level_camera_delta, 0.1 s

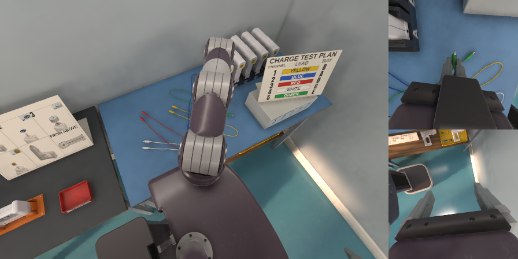R 399 480 -49, 15 90 41, 89 -30 33, 94. L 174 850 617, 33 94 9, 32 -2 -95, 11. Base. Head 63 63. Camera 932, 0 89 45, 100 0 0

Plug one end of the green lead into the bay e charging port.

R500500500500500500500 L492498502501481501489
